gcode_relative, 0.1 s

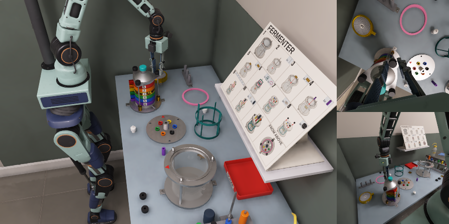R 436 65 207, 0 0 -100, 72 -69 0, 32. Base. Camera 235 -1204 1065, 15 73 -67, 98 -20 0

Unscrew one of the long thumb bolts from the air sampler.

G91 G1 X0.0 Y0.0 Z0.0 A0.1 B0.0 C5.3 S1.1
